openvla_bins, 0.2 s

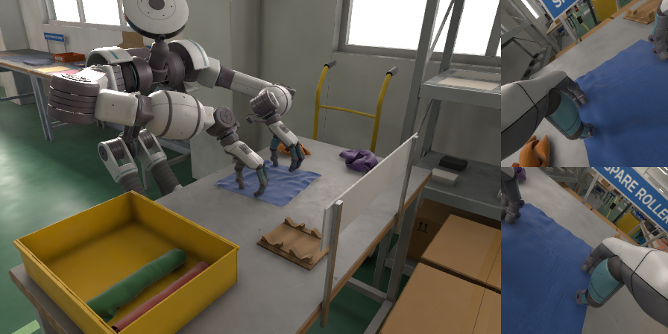R -1 71 1257, -2 91 42, 83 25 -50, 50, tips 21 23 153, 30 93 154, 6 93 154. L 133 -10 1431, -2 90 43, -83 -25 49, 52, tips 21 -21 153, 30 -94 154, 6 -93 155. Base. Camera 1465, 1 -91 -42

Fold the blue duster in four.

128 129 128 128 128 128 108 128 128 128 128 128 128 128 128 128 127 129 129 128 128 128 111 128 128 128 128 128 128 128 128 128 128 128 128
